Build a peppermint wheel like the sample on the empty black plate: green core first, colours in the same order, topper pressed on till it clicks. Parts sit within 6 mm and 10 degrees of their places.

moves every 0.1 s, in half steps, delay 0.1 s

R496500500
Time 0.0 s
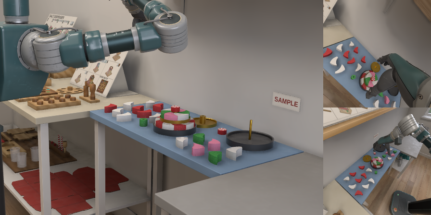C514 R485545672499600500566501575096t515488623i521606624m504606625r487607622l472604602e506526586

R492504498t500503501i500499500m500499500r500498500l500499501
R488512493t500508502i500496501m500498500
R480526486t500504501i500498501
R472538481t500498499i500501500
R461550475t500496499i500501500
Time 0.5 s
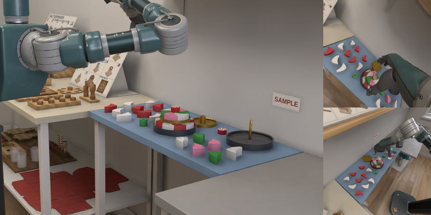C514 R482549670499600500566501575096t515493625i521603625m504605625r488605622l472603603e506527585

R454560471
R450566466t500499500
R450568466
R454562471
R461550475
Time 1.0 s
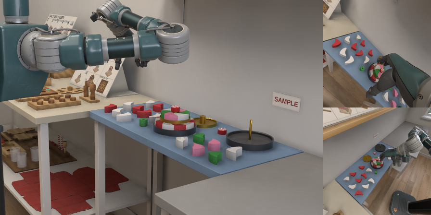C514 R471565662499600500566500575096t515489624i521604625m504605625r488605622l472603603e507534583

R472536481
R481522489
R489512496
R494504499
hold
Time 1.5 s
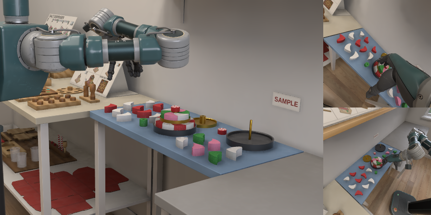C514 R466573659499600500567501575096t515489624i521604625m504605625r488605622l472603603e508537583

hold
hold
hold
R496498500
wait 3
R496492500
R496480500e500480496
R497464501e500466496
R497458501e500460496
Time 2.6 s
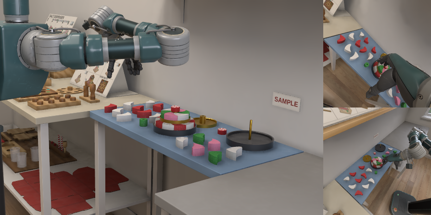C514 R466570659499600500566501575096t515489624i521604625m504605625r488605622l472603603e508535583

R497464501e500464496
R497478501e500474496
Re499490497
hold
hold
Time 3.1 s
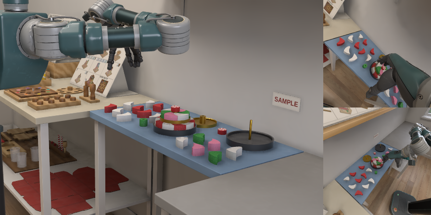C514 R466563659499600500567501575096t515489624i521604625m504605625r488605622l472603603e508527583

hold
hold
B503499503
B512496510
B525491521
B537488530
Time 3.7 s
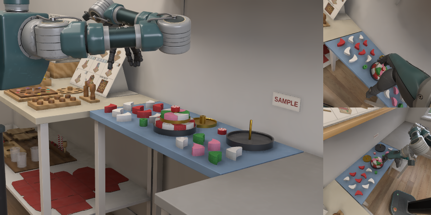C514 R466563661500600500565500576096t515489624i521604625m504604625r488605622l472603603e509528585

B545486537
B548485540
R494500501 B548484540
B544486537
B537488531
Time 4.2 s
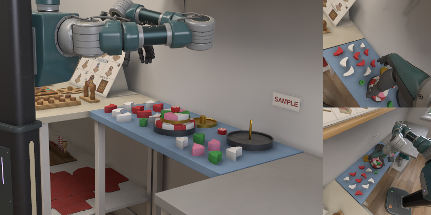C514 R478564687499600499554501584096t515489624i521604625m504605625r488605622l472603603e529528615

B526491522
B514495512
hold
hold
hold
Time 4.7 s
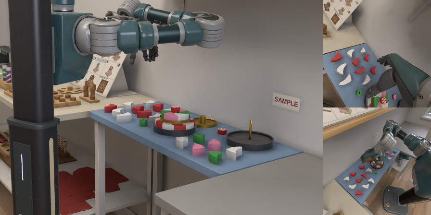C514 R481563697499600499549501587096t515489624i521604625m504605625r488605622l472603603e538527632

hold
hold
hold
hold
hold
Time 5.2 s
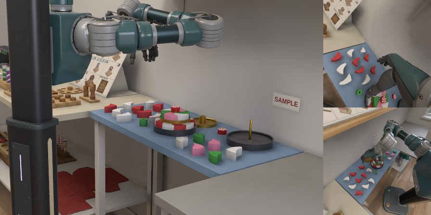C514 R481564697499600499549501587096t515489624i521604625m504605625r488605622l472603603e537528631

hold
Ri499500500m500493500r500499500
Rt500499500i497501500m500474495r500480500l501492504
Ri495502499m501450476r501449486l504464505
Rt500499500m502450455r502442460l507440485
Rt500499500i497502499m502470461r502461448l506447457
